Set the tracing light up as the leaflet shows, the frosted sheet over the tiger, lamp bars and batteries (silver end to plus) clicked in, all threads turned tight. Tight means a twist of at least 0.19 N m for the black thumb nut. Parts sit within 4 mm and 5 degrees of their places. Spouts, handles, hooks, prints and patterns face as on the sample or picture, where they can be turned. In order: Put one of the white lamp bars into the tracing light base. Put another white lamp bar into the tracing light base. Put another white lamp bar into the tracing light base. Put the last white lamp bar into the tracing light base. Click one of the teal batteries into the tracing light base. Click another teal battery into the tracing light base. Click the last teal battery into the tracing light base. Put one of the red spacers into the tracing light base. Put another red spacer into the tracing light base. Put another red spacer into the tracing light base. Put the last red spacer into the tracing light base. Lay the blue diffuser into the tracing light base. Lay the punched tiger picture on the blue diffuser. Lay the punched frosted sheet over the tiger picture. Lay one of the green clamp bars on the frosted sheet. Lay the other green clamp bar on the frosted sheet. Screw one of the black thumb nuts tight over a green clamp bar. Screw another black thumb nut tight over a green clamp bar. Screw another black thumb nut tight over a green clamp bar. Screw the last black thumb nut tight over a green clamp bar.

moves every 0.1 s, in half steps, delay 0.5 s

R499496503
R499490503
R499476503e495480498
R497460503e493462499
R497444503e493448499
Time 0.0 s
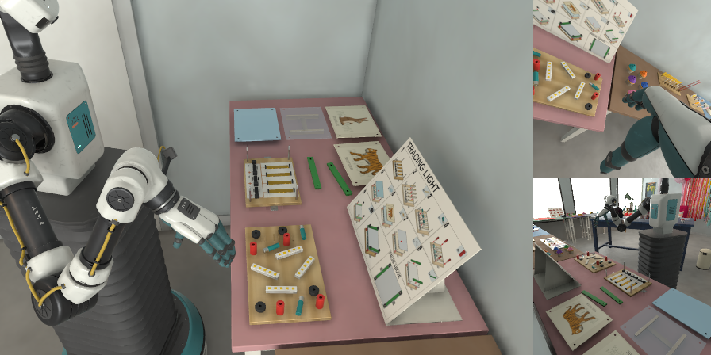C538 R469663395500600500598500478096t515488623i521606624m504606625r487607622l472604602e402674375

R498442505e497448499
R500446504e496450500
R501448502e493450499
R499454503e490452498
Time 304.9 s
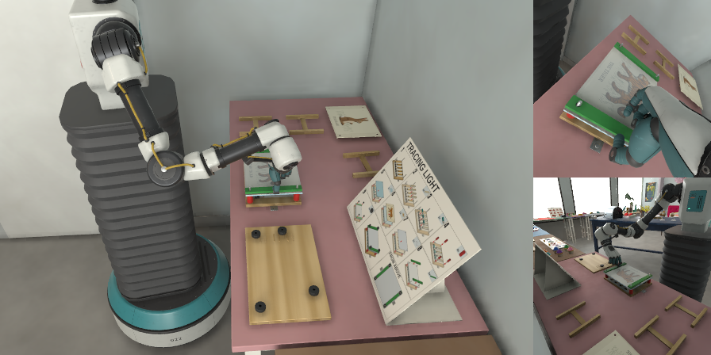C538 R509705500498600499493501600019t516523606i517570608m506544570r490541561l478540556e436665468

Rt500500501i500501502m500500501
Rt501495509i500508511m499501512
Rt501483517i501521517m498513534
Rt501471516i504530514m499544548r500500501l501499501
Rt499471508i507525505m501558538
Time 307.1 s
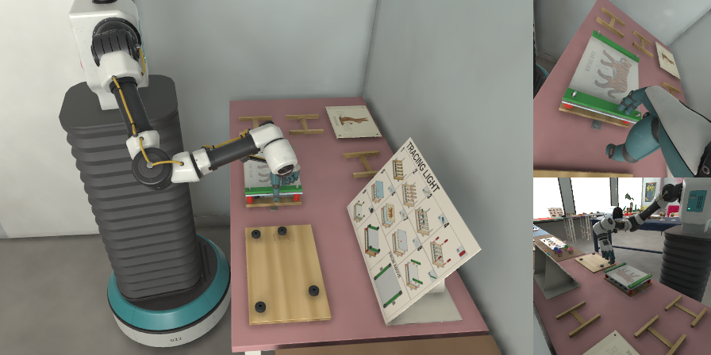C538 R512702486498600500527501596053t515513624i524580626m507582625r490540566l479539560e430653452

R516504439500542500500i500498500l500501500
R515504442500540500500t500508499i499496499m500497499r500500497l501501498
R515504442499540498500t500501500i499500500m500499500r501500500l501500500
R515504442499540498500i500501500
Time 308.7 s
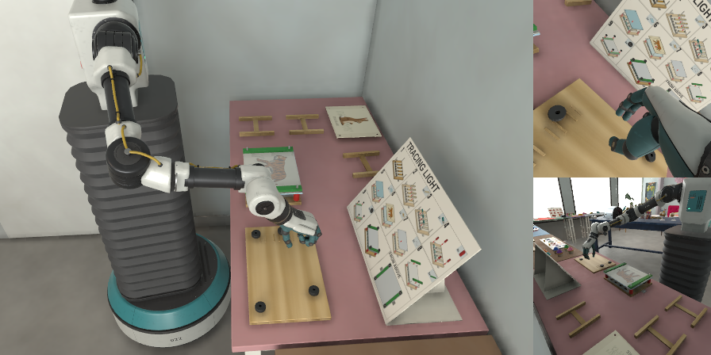C538 R525708438500600501598500518035t515522624i524572625m506572625r491540566l479539560e424642442

R515504442500542500500
R516504444498540501500
R511510454497532499500
R507514469497524499500
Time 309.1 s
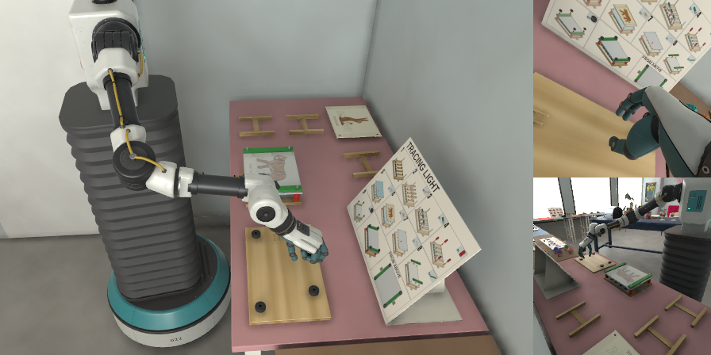C538 R528709426500600500600500490035t515522624i524572625m506572625r491540566l479539560e427647446

R502510484
hold
R498496501
R497496503
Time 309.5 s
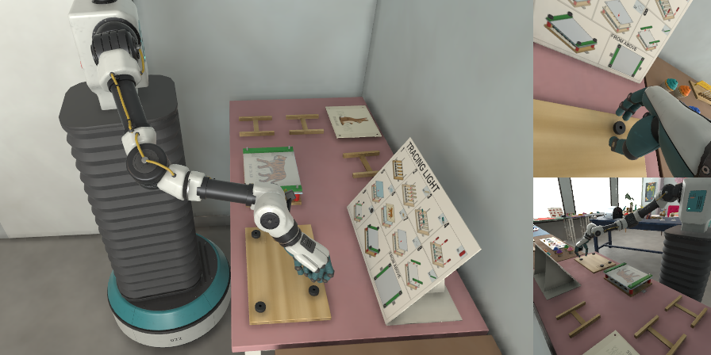C538 R532711414500600501593500464035t515522624i524572625m506572625r491540566l479539560e435651452

hold
hold
hold
R497494503
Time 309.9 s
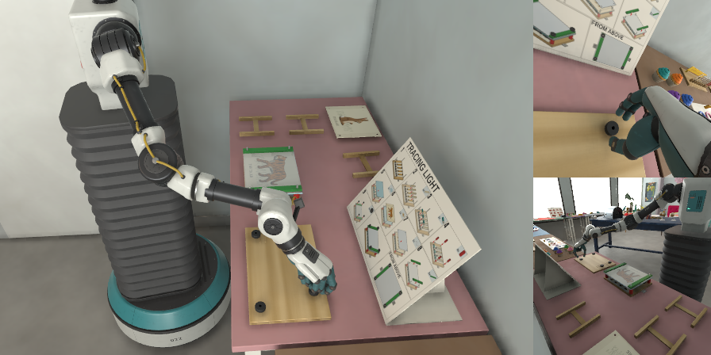C538 R532713410500600500590500456035t515522624i524572625m506572625r491540566l479539560e437652454

hold
R497494503
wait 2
R501502502
R501510502
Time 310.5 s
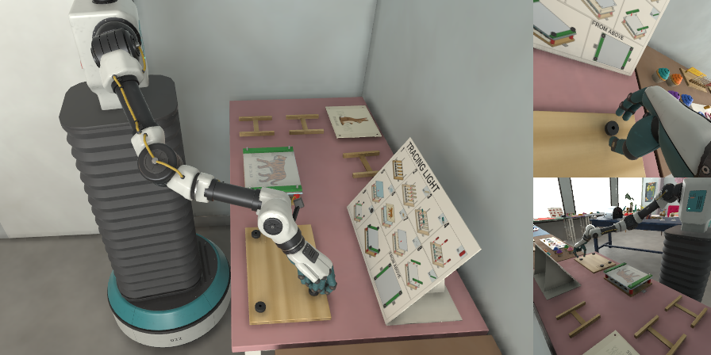C538 R532713411500600500590500457035t515522624i524572625m506572625r491540566l479539560e437652454

R501520502
R499524503501500502500
R497520503
R499510503
R497502503
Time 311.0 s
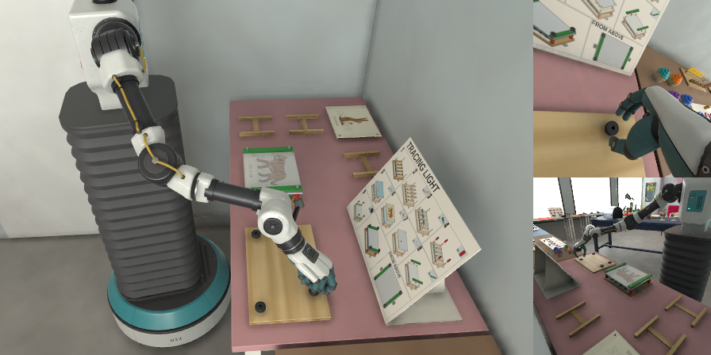C538 R533714411500600500590500456035t515522624i524572625m506572625r491540566l479539560e438652455

hold
hold
hold
Rt500505500i500495500m500495500
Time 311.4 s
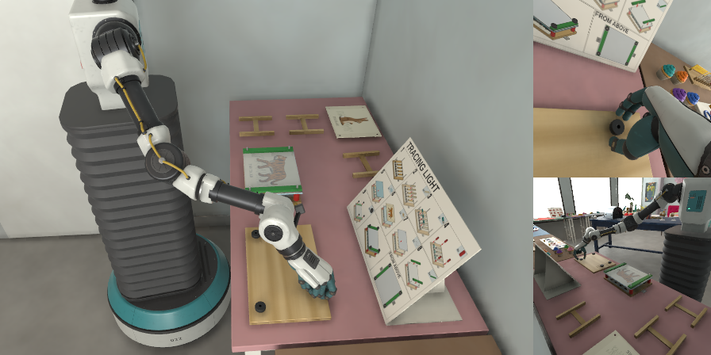C538 R533718410499600500590501457035t515522624i524572625m506572625r491540566l479539560e441654458

hold
Rt500505500i500495500m500495500
Rt500505500i500495500m500495500
Rt500504500i500495500m500495500
Rt500504500i500495500m500495500
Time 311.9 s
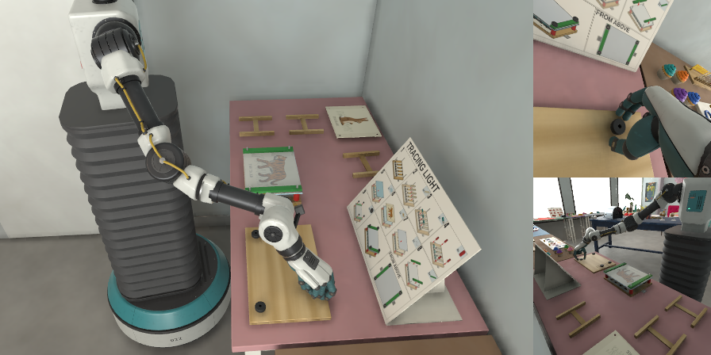C538 R533719411499600500590501456034t515522624i524571625m506571625r491540566l479539560e441654458

Rt500499500i500499500m500494500
Rt500505499i500498499m500498499
Rt501513496i499495498m500496497r499500497l500500498
Rt502519494i499492497m499495496
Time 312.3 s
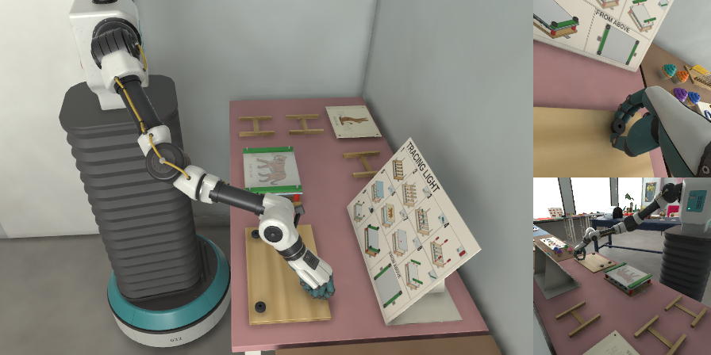C538 R533719411499600500590501456021t515528625i524565626m506564626r491540566l479539560e441654458

Rt501514496i499494498m499495497r500500497l501500497
Ri499493498m500494498r500500497
Rl501501498
Ri499492498m500493498r500500497l500500498
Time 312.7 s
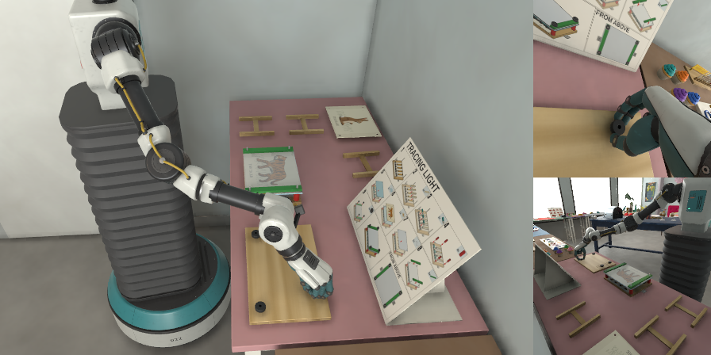C538 R533718410499600500590501456019t515529624i524563625m507562625r490540566l479539559e441654458

Rt501513496r500500497l500500498
Rt501514496i498492498l500500498
R498488505r500501497l500501498
R498474512499498498500t501515496l500501498
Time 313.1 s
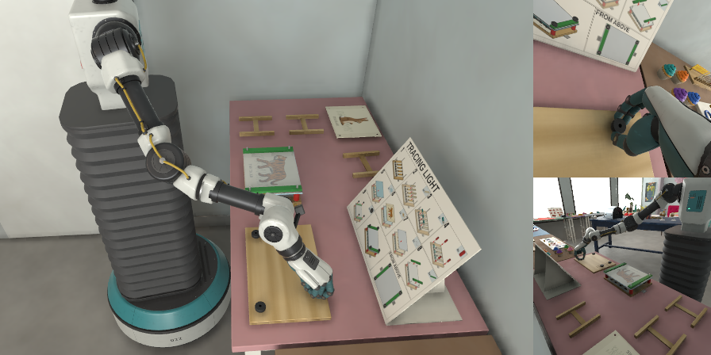C538 R533719410499600500590501456018t515530624i524563625m507563625r490540562l479540556e441654458

R497464529499494498500i499491497m500493497r500501498l500501498
R493468557500490500500m500492497r500501498
R490474582500484500500t502516495l500501499
R492476601500480500500t502518494i498491497r499501499
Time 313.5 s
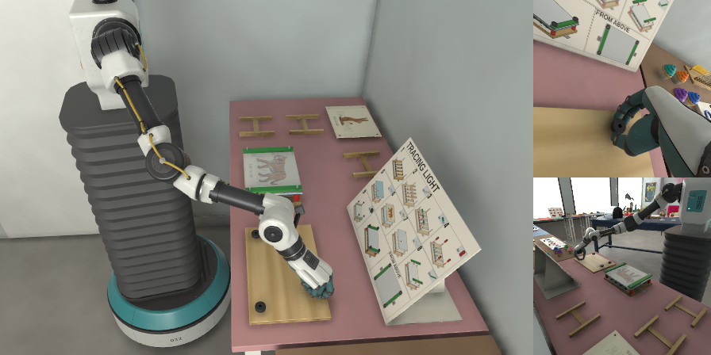C538 R533718411499600500590501456018t515530624i524563625m506563625r490540559l479540553e441654458

R492474612500478500500r499502499
R492472618500476500500
R493474620503476501500
R494474622503476501500
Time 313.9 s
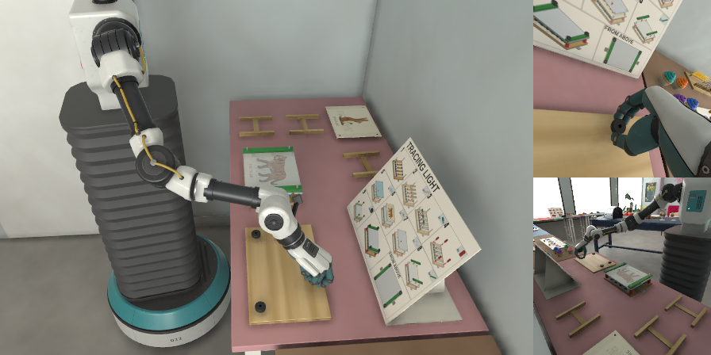C538 R532713420500600500593500462017t515530624i524562625m507562625r490541556l478541551e433654454

R494476622503476501500
R493476620500476500500
R493474620500476500500
R493474620500476500500
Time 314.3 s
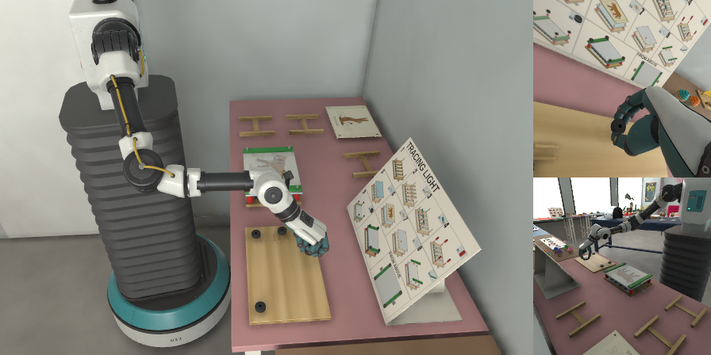C538 R531709439500600499597499475017t515530624i524563625m507562625r490543556l478542551e427655452

R492474618500476500500
R494476617500476500500
R495476608500478500500
R495478597501480502500
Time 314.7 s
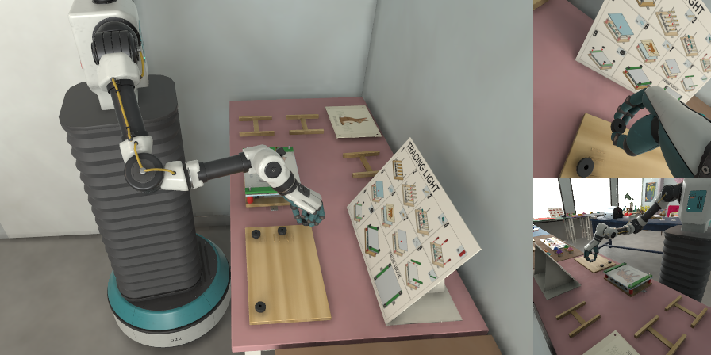C538 R530704465500600500600500493017t515530624i524563625m507562625r490543556l478542551e426663459

R495486576501486502500
R497498555502490499500
R498506531502494499500
R497504514
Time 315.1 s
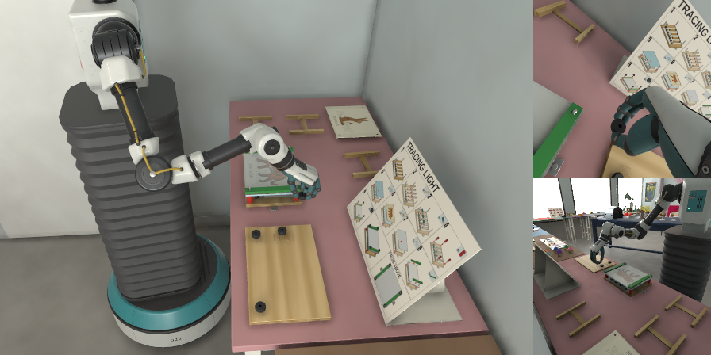C538 R529700485500600500600500507017t515530624i524563625m507562625r490543556l478542551e427670469

hold
hold
hold
hold
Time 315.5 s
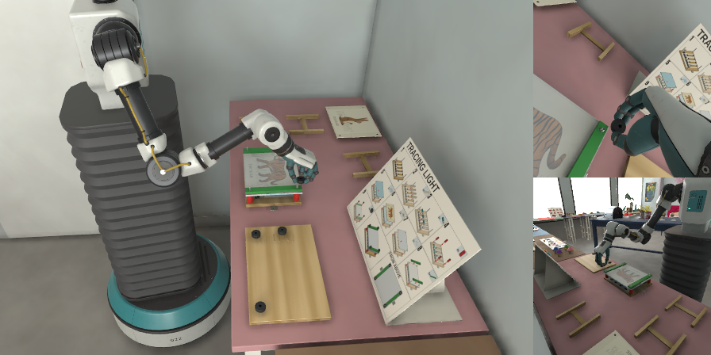C538 R528699499500600500599500516017t515530624i524563625m507562625r490543556l478542551e430676482

hold
R500498500
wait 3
R490502508498500501500
R482506514
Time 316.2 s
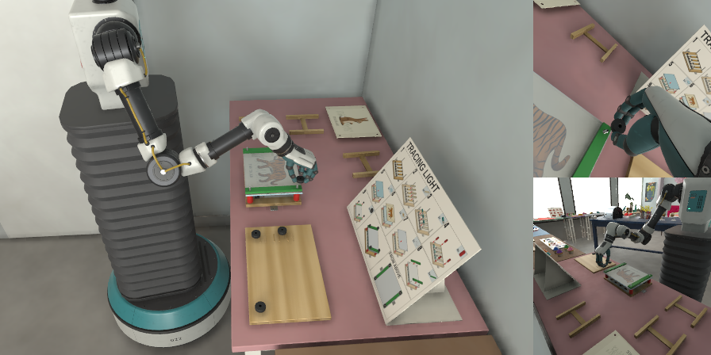C538 R528699500500600501599500517017t515530624i524563625m507562625r490543556l478542551e430677484

R484510513
R492510508
R499510503
R498510501
R498508501
